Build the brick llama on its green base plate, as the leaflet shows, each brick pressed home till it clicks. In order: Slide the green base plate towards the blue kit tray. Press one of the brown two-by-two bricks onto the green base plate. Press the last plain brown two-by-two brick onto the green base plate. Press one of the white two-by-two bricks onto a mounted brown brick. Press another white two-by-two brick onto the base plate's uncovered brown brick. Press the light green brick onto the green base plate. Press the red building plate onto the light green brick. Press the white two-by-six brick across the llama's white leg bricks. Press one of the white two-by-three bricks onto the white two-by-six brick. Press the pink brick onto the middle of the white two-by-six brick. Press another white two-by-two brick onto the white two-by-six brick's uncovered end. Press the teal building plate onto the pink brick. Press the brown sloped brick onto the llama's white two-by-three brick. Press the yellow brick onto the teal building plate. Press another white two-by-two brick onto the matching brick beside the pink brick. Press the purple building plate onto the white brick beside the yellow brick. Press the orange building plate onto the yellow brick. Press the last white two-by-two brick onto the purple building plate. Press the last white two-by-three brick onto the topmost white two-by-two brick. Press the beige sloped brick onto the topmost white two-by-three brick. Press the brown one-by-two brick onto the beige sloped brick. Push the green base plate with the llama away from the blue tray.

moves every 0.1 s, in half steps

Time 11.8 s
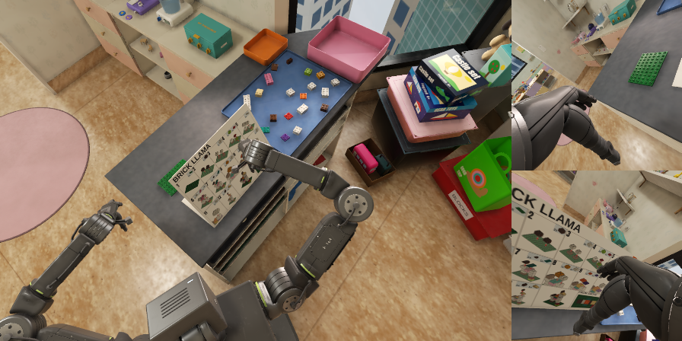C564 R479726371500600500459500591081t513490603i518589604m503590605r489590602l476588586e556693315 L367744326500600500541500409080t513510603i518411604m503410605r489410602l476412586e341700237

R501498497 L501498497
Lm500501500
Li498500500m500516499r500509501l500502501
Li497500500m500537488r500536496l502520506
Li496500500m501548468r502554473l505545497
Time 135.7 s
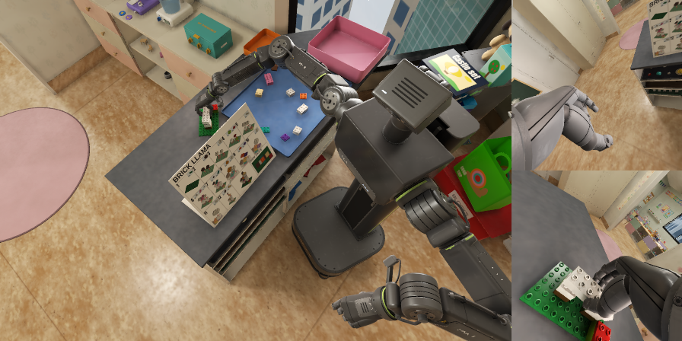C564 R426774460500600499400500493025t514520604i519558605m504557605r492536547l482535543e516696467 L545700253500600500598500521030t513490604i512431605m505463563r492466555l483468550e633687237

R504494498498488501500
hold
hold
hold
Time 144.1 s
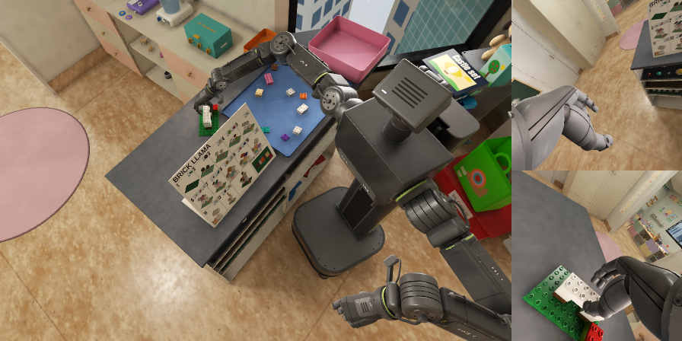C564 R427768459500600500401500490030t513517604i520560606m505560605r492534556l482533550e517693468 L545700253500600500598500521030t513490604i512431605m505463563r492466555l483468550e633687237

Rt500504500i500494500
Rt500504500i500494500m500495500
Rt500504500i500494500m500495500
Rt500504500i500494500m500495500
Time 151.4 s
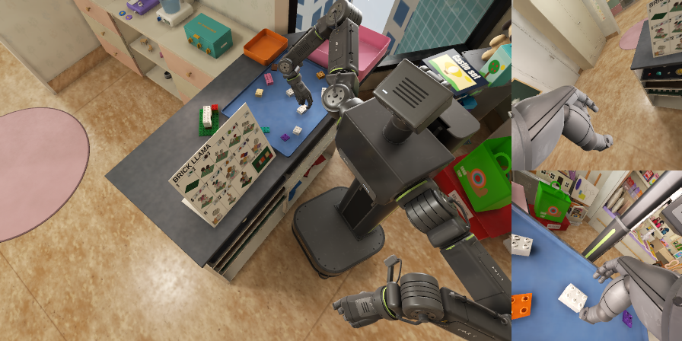C564 R540772469500600500569500428052t513507604i520571605m505572605r491534555l482533550e566671476 L545700253500600500598500521030t513490604i512431605m505463563r492466555l483468550e633687237

R501572497m500495500
R500570500t500504500i500495500m500495500
R500554500t500504500i500495500m500495500
R502534499t500504500i500495500m500495500
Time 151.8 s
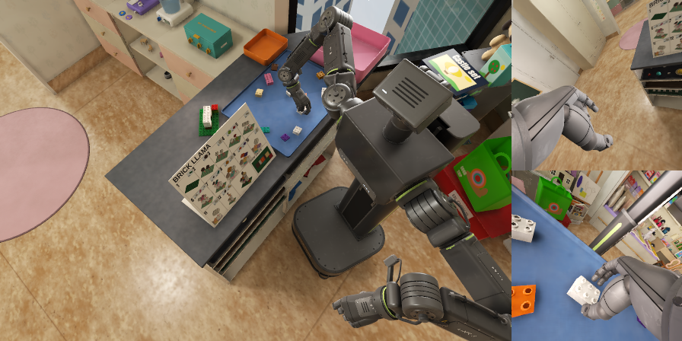C564 R540784469500600499569500428039t513513604i520564605m505565605r491534555l482533550e560678478 L545700253500600500598500521030t513490604i512431605m505463563r492466555l483468550e633687237

R502516499t500504500i500495500m500495500
Rt500504500i500495500m500495500
Rt500504500i500495500m500495500
Rt500504500i500495500m500495500
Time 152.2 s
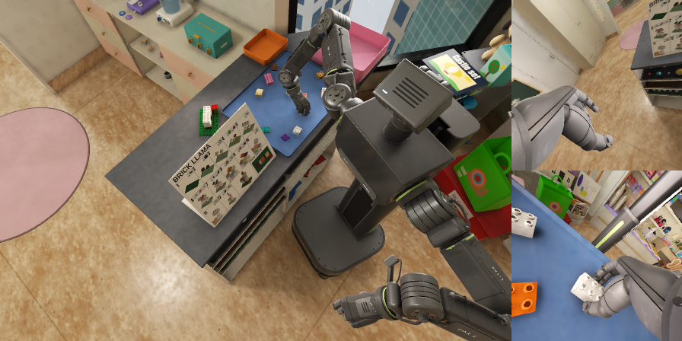C564 R540786469500600500569500428030t513517604i520559605m505560606r491534555l482533550e559679478 L545700253500600500598500521030t513490604i512431605m505463563r492466555l483468550e633687237

Rt499500500i500499500m500499500
Rt500508498i499497499m500497498r500500499l500500499
Rt501517496i499493498m500493497r500500498l500500498
Rt502522494i499490497m500490496r500500497
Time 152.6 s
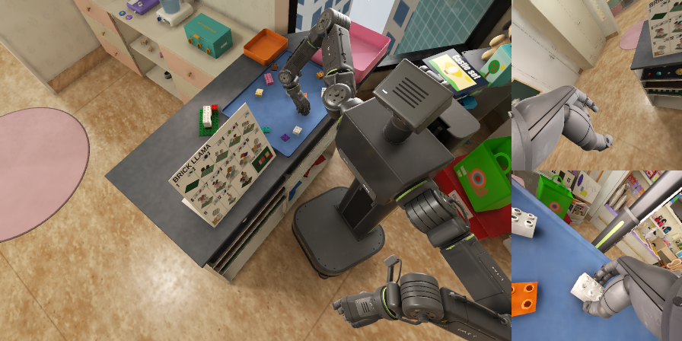C564 R540786469500600500569500428028t512518604i520558605m505558605r492533555l482533549e559679478 L545700253500600500598500521030t513490604i512431605m505463563r492466555l483468550e633687237

Rl501500498
Ri499489497m500489496r500500498l501500498
Rr500500498
Rr500500498l500500498
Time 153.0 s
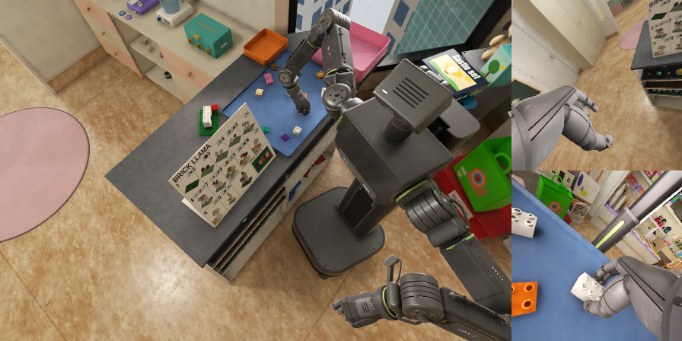C564 R540786469500600500569500428027t512518604i521557605m506558605r492533552l483533547e559679478 L545700253500600500598500521030t513490604i512431605m505463563r492466555l483468550e633687237

R500490500
R500472500t503521494r500500498l500500498
R488446497500506500500
R465418493500518500500
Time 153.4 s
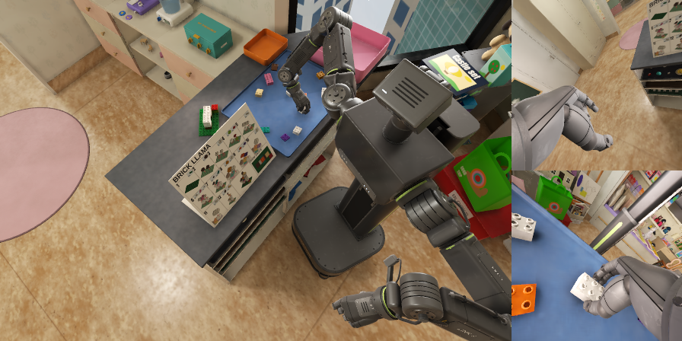C564 R539782469500600500569500427026t513518604i521557605m506558605r492533550l482533545e561677478 L545700253500600500598500521030t513490604i512431605m505463563r492466555l483468550e633687237

R430412488500534500500m499490497r500501498l500501499
R393426484499552498500
R370450479499566498500
R358470478500576500500
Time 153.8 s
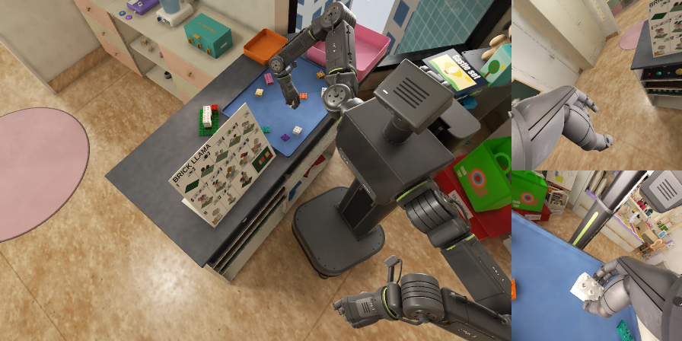C564 R524769467501600500548500412026t513518604i521557605m506558605r492534548l482534544e561674477 L545700253500600500598500521030t513490604i512431605m505463563r492466555l483468550e633687237

R358478478498580501500r500501499l500501499
R362482478499584503500
R367482478499588503500
R370482479499590503500
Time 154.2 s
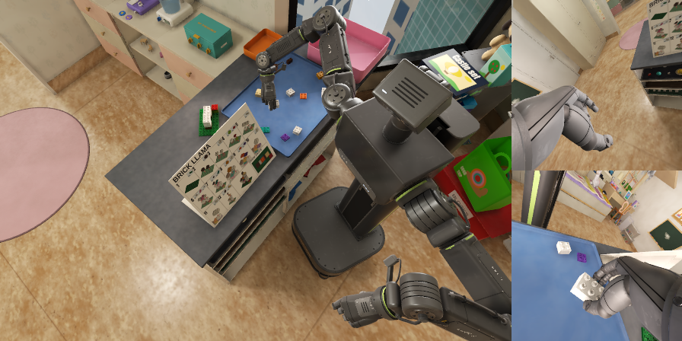C564 R501766463501600500502500400026t513518604i521557605m506558605r492535547l482535543e555678478 L545700253500600500598500521030t513490604i512431605m505463563r492466555l483468550e633687237

R371482479498590501500
R371484479498590501500
R371484479499590503500r499501499e466502497
R371482479501590502500e456500495
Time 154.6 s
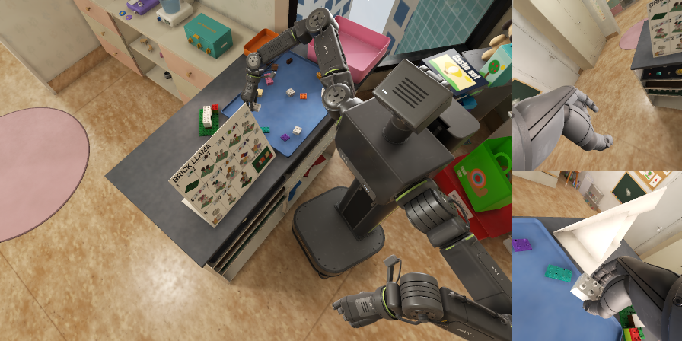C564 R479764460502600500452501412026t513518604i521557605m506558605r492535547l482535543e548679477 L545700253500600500598500521030t513490604i512431605m505463563r492466555l483468550e633687237

R370482479502590504500e441488488
R368482480502588504500
R364484477500586504500
R363488474500582504500
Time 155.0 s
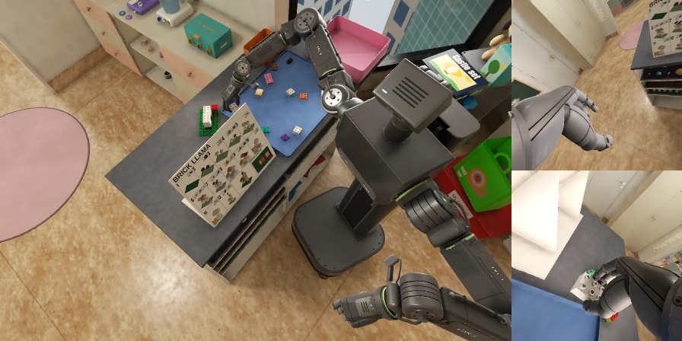C564 R457761457502600501415502447026t513518604i521557605m506558605r491536547l482535543e537676475 L545700253500600500598500521030t513490604i512431605m505463563r492466555l483468550e633687237

R361496470498574505500
R360508466497566503500
R375520473497556503500
R412530487500542504500
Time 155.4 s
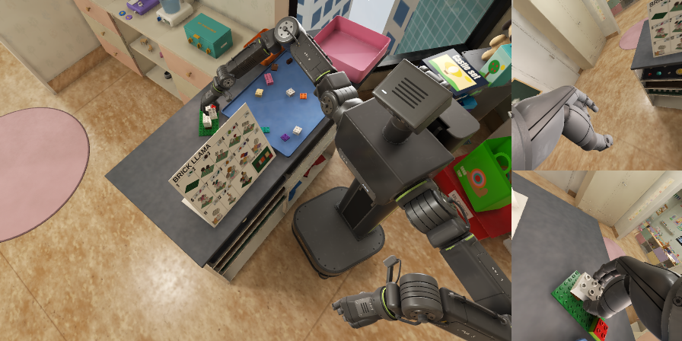C564 R434761451502600499401502483026t513518604i521557605m506558605r491536547l482535543e520681468 L545700253500600500598500521030t513490604i512431605m505463563r492466555l483468550e633687237

R450528500502526506500
R479518502
hold
R500502500501502502500
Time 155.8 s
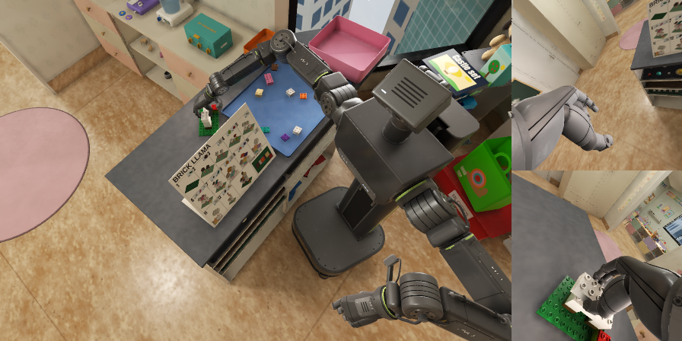C564 R427765451500600500400500494026t513518604i521557605m506558605r491536547l482535543e517691468 L545700253500600500598500521030t513490604i512431605m505463563r492466555l483468550e633687237

hold
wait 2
R503498501
hold
hold
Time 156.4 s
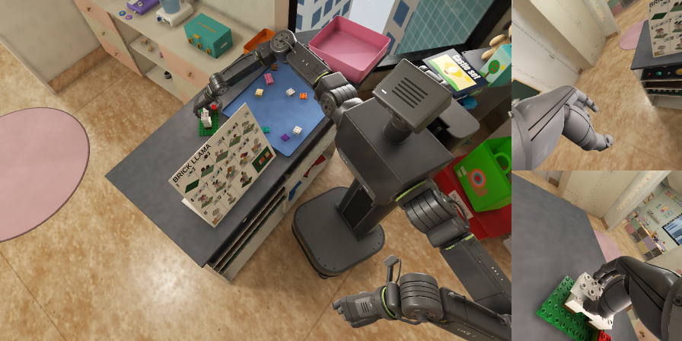C564 R427765451500600500400500495026t513518604i521557605m506558605r491536547l482535543e517691468 L545700253500600500598500521030t513490604i512431605m505463563r492466555l483468550e633687237

hold
hold
hold
R502496499
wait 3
R503506501500502500500
R501514502502504499500
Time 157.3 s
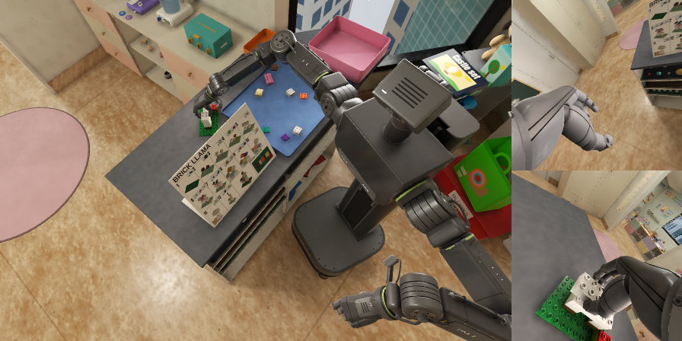C564 R427766451500600500400500495026t513518604i521557605m506558605r491536547l482535543e517691468 L545700253500600500598500521030t513490604i512431605m505463563r492466555l483468550e633687237

R501520502
R500520500
R502516499
R502512499
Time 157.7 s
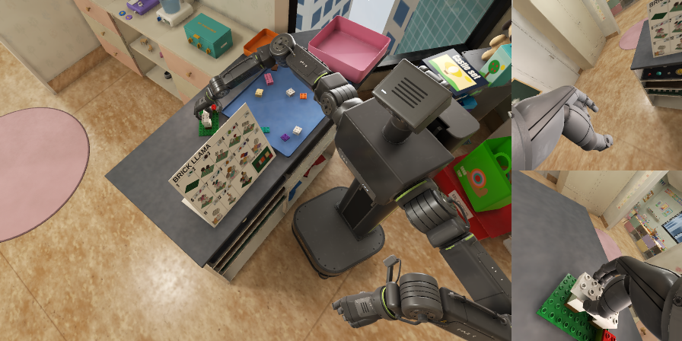C564 R427769451501600501400501496026t513518604i521557605m506558605r491536547l482535543e517695467 L545700253500600500598500521030t513490604i512431605m505463563r492466555l483468550e633687237

R503506501
R503504501
hold
hold
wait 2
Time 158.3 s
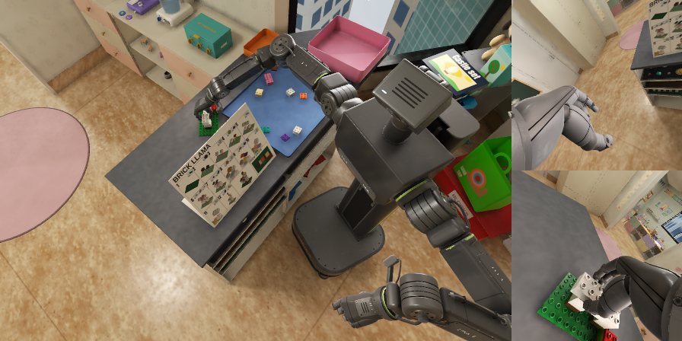C564 R427770451500600501400501496026t513518604i521557605m506558605r491536547l482535543e517695467 L545700253500600500598500521030t513490604i512431605m505463563r492466555l483468550e633687237

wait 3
R502498499
R502496499
R501494502
hold
R501498502
hold
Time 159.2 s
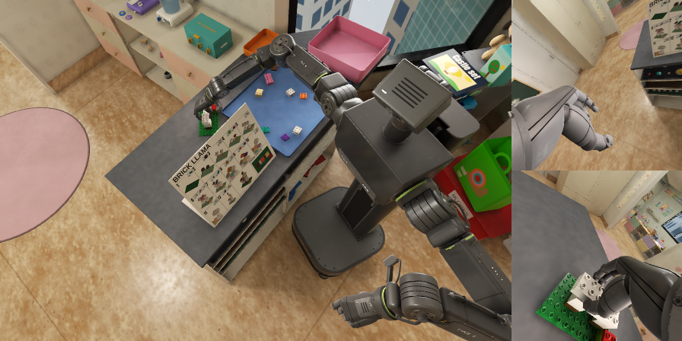C564 R427770452501600501400501496026t513518604i521557605m506558605r491536547l482535543e517695467 L545700253500600500598500521030t513490604i512431605m505463563r492466555l483468550e633687237

R502504499
R503508501
R503512501
R503516501
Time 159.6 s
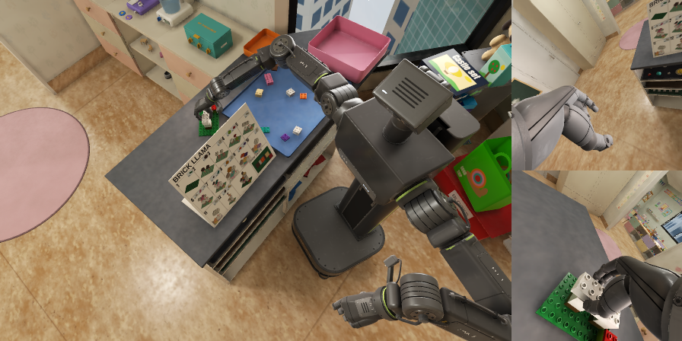C564 R427771452500600501400500496026t513519604i521557605m506558605r491536547l482535543e516696467 L545700253500600500598500521030t513490604i512431605m505463563r492466555l483468550e633687237

R503518501
R503518501
hold
R503512501
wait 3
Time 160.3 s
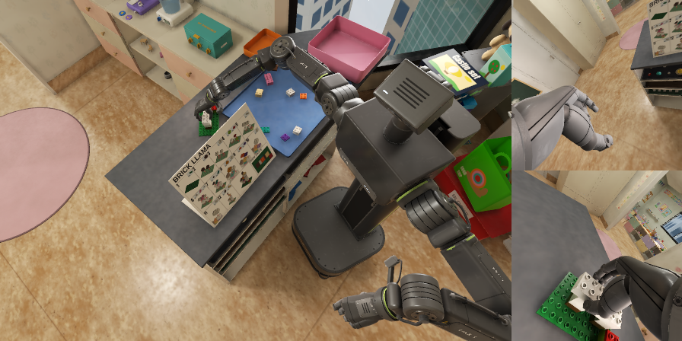C564 R427771452500600501400500496026t513518604i521557605m506557605r491536547l482535543e516697467 L545700253500600500598500521030t513490604i512431605m505463563r492466555l483468550e633687237

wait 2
R503504501t501511498i499495499m499495499
R503498501t501500500i500499500m500499500
R503496501t500499500i500501500m500501500
R503494501t500499500i500502500m500502500
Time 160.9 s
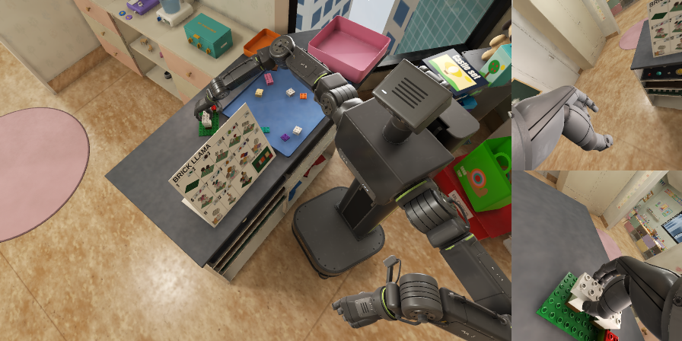C564 R427771452500600501400500496030t513516604i521558605m506559605r491536547l482535543e516697467 L545700253500600500598500521030t513490604i512431605m505463563r492466555l483468550e633687237

R503480501t500499500i500502500m500502500
R509464505498502501500t500498500i500503500m500503500
R531450528498510501500t500492500i500509500m500509500r500500502l500500501
R560448555500520500500t500487500i500514500m500514500r500499503l501498505
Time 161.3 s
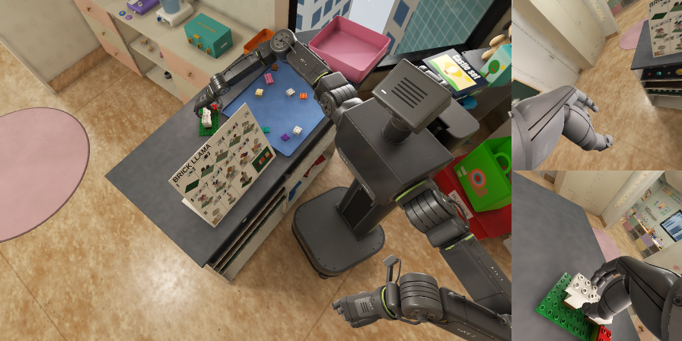C564 R429766454500600501400500499040t513512604i521564605m506565605r491535548l481535544e517690468 L545700253500600500598500521030t513490604i512431605m505463563r492466555l483468550e633687237

R588464580500532500500t499484500i499517500m500517500r500498506l500499504
R605484594499544498500t499483500i499518500m500518500l500499502
R615500601499552498500t500486499i499515499m500516500l500500501
R615510603499560498500r500500502l501500501
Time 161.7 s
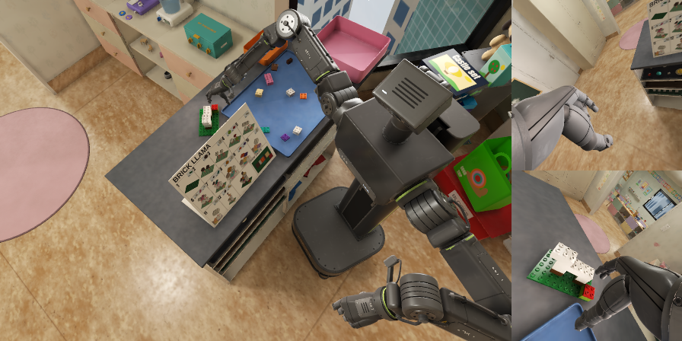C564 R446763470500600501403500524081t513493604i520586605m506586606r491534553l481533547e523670468 L545700253500600500598500521030t513490604i512431605m505463563r492466555l483468550e633687237

R614514604500564500500i500504499
R613516602500568500500r500500502l500500501
R612516600500570500500l500500501
R609518599499570498500l500500501
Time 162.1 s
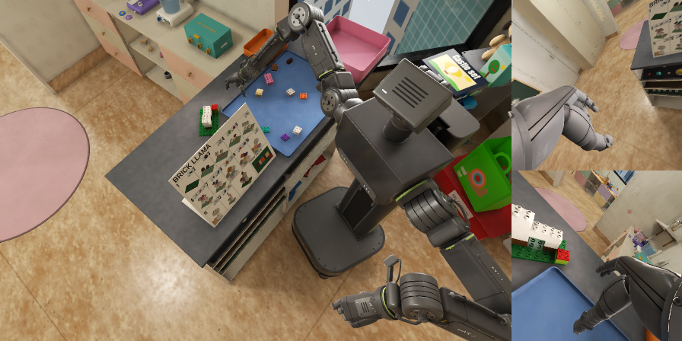C564 R464765487500600500420500559081t513491604i520588604m506589606r491534555l482533549e533667471 L545700253500600500598500521030t513490604i512431605m505463563r492466555l483468550e633686237

R609516599499570498500l501500501
R609518599500568500500
R611516603502566499500
R611516603502562499500l500500501
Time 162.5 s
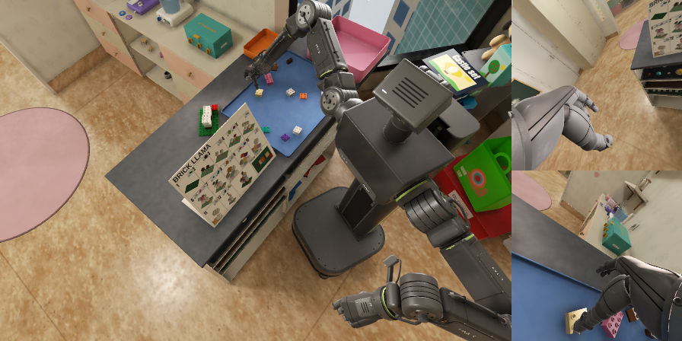C564 R482768504499600500448500586081t513491604i520588604m506589606r491534555l482533549e540665473 L545700253500600500598500521030t513490604i512431605m505463563r492466555l483468550e633686237

R611516603502556499500
R606516596500548500500
R586512579500534500500
R561508557502522499500
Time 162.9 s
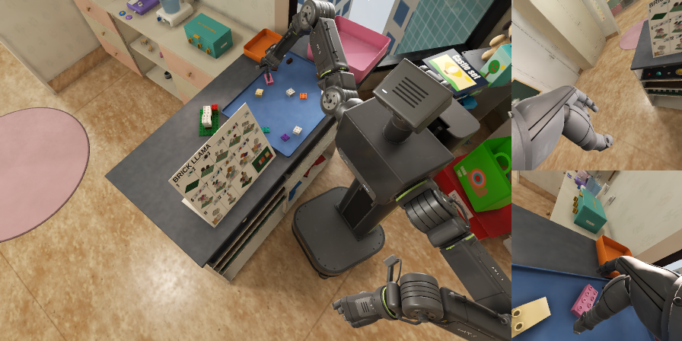C564 R499771519499600499472500596081t513491604i520588604m506589606r491534555l482533550e542666473 L545700253500600500598500521030t513490604i512431605m505463563r492466555l483468550e633687237

R535504531501512497500
hold
R506500504
hold
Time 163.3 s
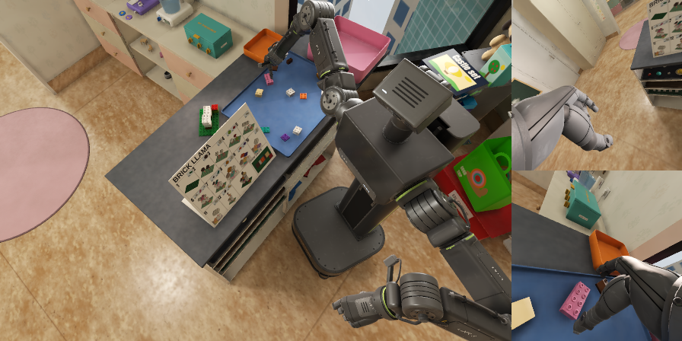C564 R502771522500600500475500597081t513491604i520588604m506589606r491534555l482533550e542666473 L545700253500600500598500521030t513490604i512431605m505463563r492466555l483468550e633687237

hold
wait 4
R500526500t500508501i500492501m500496500
R499552503501502502500
R499572503m500496500
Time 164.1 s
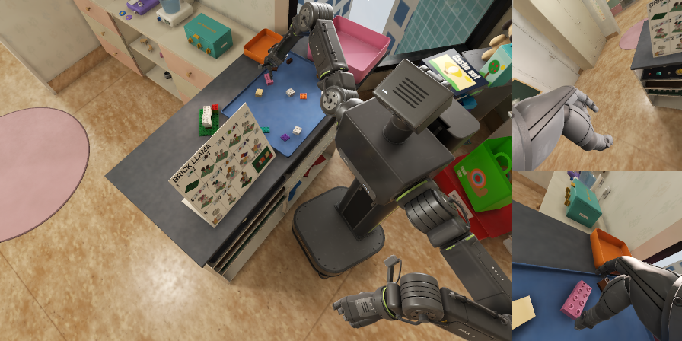C564 R502775522500600500476500597075t513496605i520582605m505586606r491534555l482533550e541669474 L545700253500600500598500521030t513490604i512431605m505463563r492466555l483468550e633687237

R498570501t499505500i500495500m500496500
R500554500t500504500i500496500m500496500
R499534498t500504500i500496500m500496500
Rt500505500i500496500m500496500
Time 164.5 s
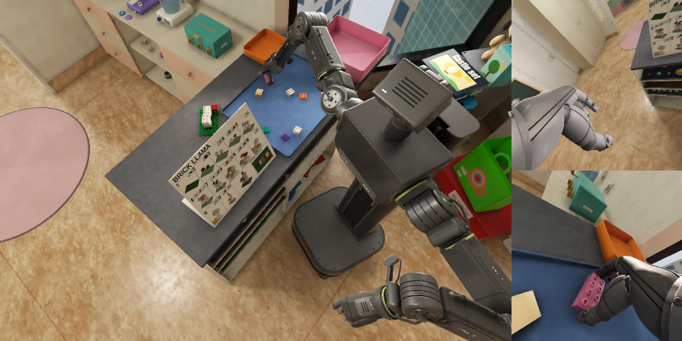C564 R501785522499600500476500597065t513501605i520577605m505582606r491534555l482533550e538677475 L545700253500600500598500521030t513490604i512431605m505463563r492466555l483468550e633687237

Ri500496500m500496500
R502502499t500499500i500501500m500495500
Rt500499500i500501500m500495500
R502500499m500495500
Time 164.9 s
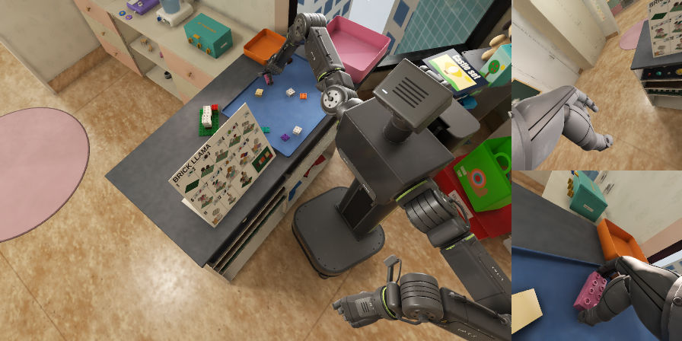C564 R501786522499600500476500597063t513502605i520577605m505577606r491534555l482533550e538678475 L545700253500600500598500521030t513490604i512431605m505463563r492466555l483468550e633687237

Rt500502500i500499500m500500499
Rt500510500i500495500m500497499l500500499
Rt501519499i500491500m500493499r500500498l501500498
Rt501523498i499489500m500489499
Rt501521499r500500497l501500498
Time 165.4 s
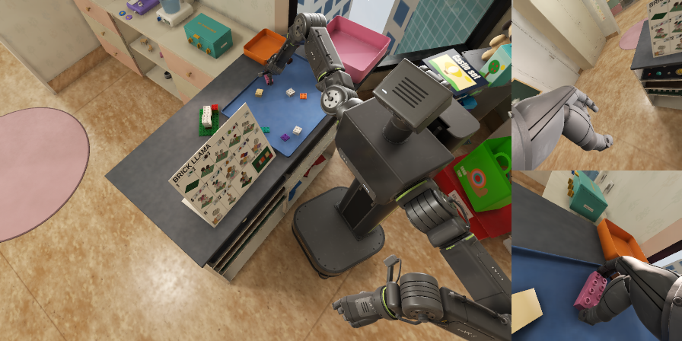C564 R501786522499600500476500597059t513504604i520576605m506576605r491534553l482533548e538678475 L545700253500600500598500521030t513490604i512431605m505463563r492466555l483468550e633687237

Rt501523498i499487500m500487499l501500498
Rr500500498
R500490500r500500498l500500498
R500472500r500500498l500500498
R492444491500496500500
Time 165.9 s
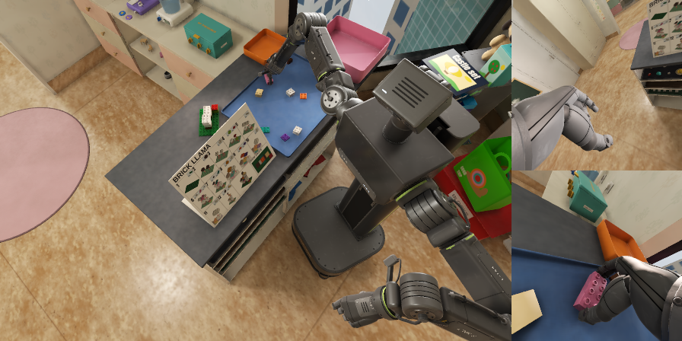C564 R501784522499600500476500597058t513504605i520575605m506575605r492533551l482533546e538677475 L545700253500600500598500521030t513490604i512431605m505463563r492466555l483468550e633687237

R475414476500488500500r500501498l500500498
R445408452500474500500
R415422428500460500500
R394446410500448500500r500501498l500501499
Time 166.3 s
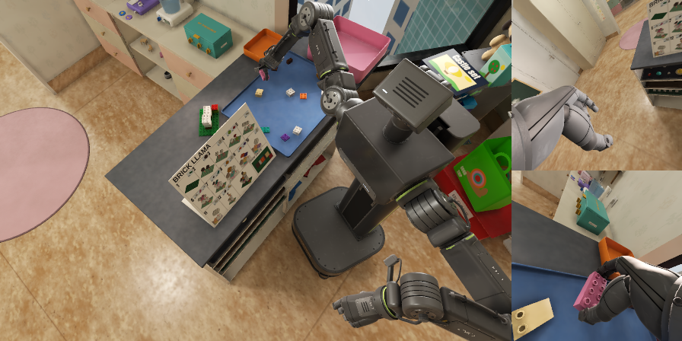C564 R494771515500600501465499594058t513504605i520575605m506575605r492534549l482533544e542667473 L545700253500600500598500521030t513490604i512431605m505463563r492466555l483468550e633686237

R385462403498440501500
R382472402498434501500
R384476401498430501500
R384478401499428503500
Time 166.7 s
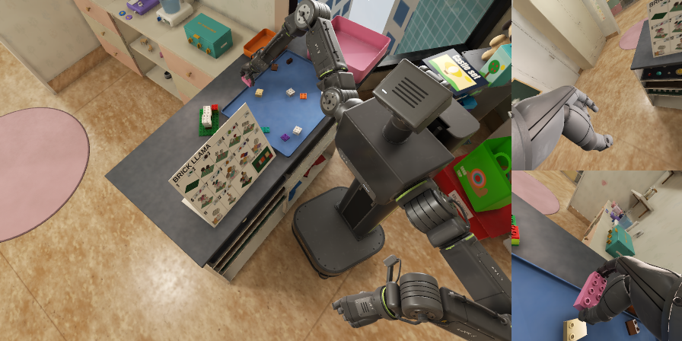C564 R474765499500600500434500575058t513504605i520575605m506575605r492535547l482534543e538665472 L545700253500600500598500521030t513490604i512431605m505463563r492466555l483468550e633686237

R385476403499428503500
R385476403499428503500
R388476406499430503500
R394482410499436503500
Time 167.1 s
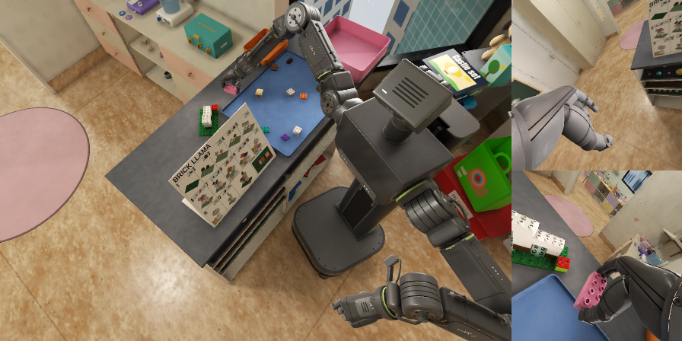C564 R455761483500600500409500542058t513504605i520575605m506575605r492535547l482534543e528665469 L545700253500600500598500521030t513490604i512431605m505463563r492466555l483468550e633686237

R404486421499444503500
R411492429499454503500e376474403
R411500425499458503500e380490397
R406514416499458503500e393522406
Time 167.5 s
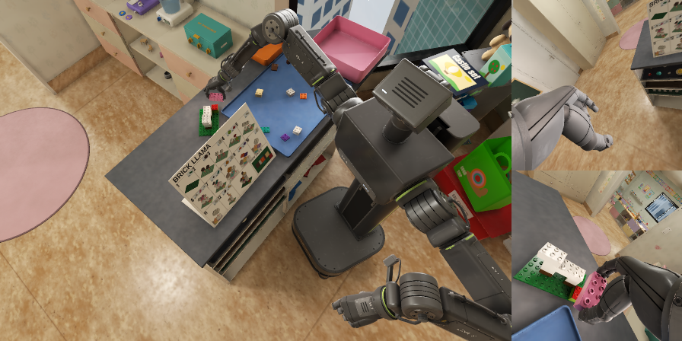C564 R439760471500600501401500514058t513504605i520575605m506575605r492535547l482534543e509661454 L545700253500600500598500521030t513490604i512431605m505463563r492466555l483468550e633686237

R414528421498462501500e411544425
R442542446496472502500e444554461
R473544472
R493536494
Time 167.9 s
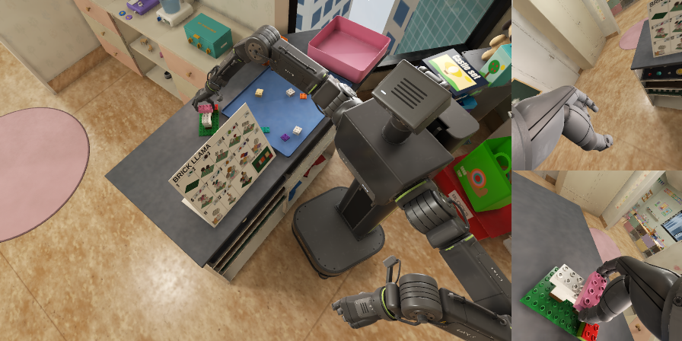C564 R427766460500600500400500496058t513504605i520575605m506575605r492535547l482534543e497668444 L545700253500600500598500521030t513490604i512431605m505463563r492466555l483468550e633687237

R500526500
R503518501
R502512499
hold
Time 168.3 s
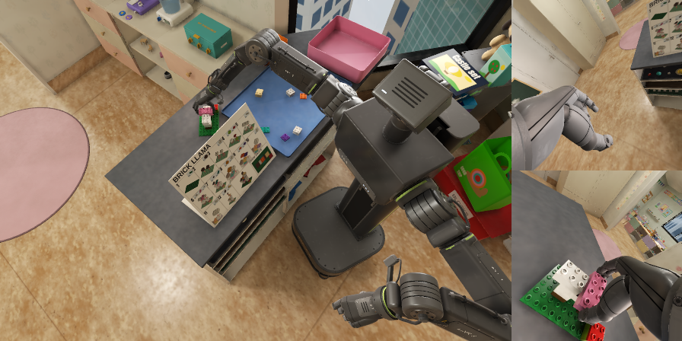C564 R427770460499600499400499495058t513504605i520575605m506575605r492535547l482534543e497672446 L545700253500600500598500521030t513490604i512431605m505463563r492466555l483468550e633687237

R503504501
R503502501
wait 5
R503498501
R503496501
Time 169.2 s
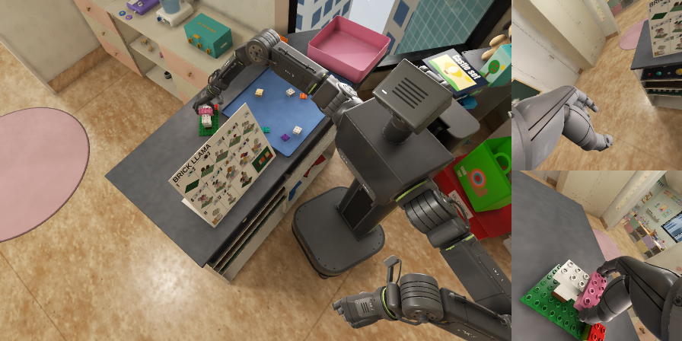C564 R427770460499600499400499495058t513504605i520575605m506575605r492535547l482534543e497672447 L545700253500600500598500521030t513490604i512431605m505463563r492466555l483468550e633687237

R499494498502500499500
R498496496
R500498496501500497500
R501500497
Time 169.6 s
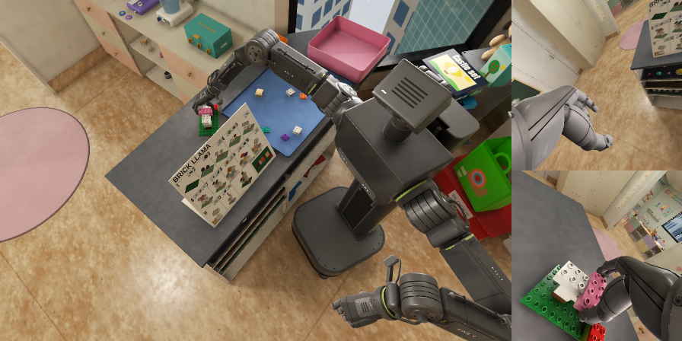C564 R426770460500600500400500495058t513504605i520575605m506575605r492535547l482534543e497671445 L545700253500600500598500521030t513490604i512431605m505463563r492466555l483468550e633687237

R502504499
R503508501
R503512501
R503514501
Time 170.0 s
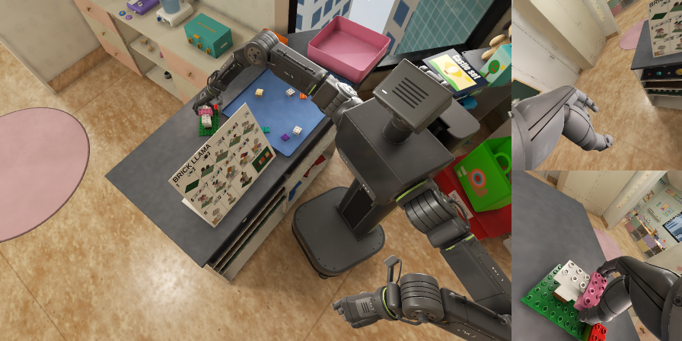C564 R426770460500600500400500495058t512504605i520575605m506575605r492535547l482534543e496672445 L545700253500600500598500521030t513490604i512431605m505463563r492466555l483468550e633687237

R503516501t503523498m499488499r500501499l500501500
R503518501
hold
R503512501500500500500
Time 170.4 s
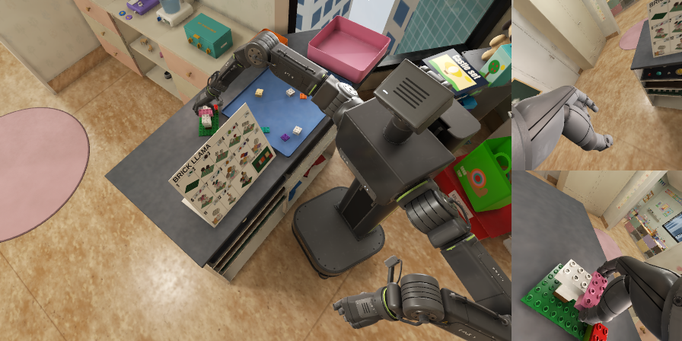C564 R426771460500600500400500495058t512504605i520575605m505575605r492536547l481535543e496673445 L545700253500600500598500521030t513490604i512431605m505463563r492466555l483468550e633686237

R503506503
R503500503
hold
hold
